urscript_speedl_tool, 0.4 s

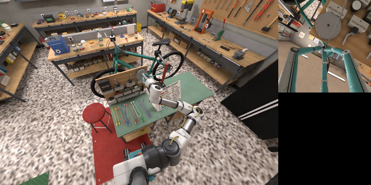R 41 647 697, -29 26 92, -95 0 -30, 5, tips 0 -18 198, 4 2 200, -4 1 199. Base. Camera 1167, -1 80 59, 100 1 0

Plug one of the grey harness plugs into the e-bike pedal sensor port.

speedl(in_tool([-0.019, -0.002, -0.009, 0.00, 0.02, -0.01]), a=5)
rq_move(233)
set_thumb([0.000, 0.000, 0.000])
set_index([0.000, 0.000, 0.000])
set_middle([0.000, 0.000, 0.000])
set_base([0.000, 0.000, 0.000])
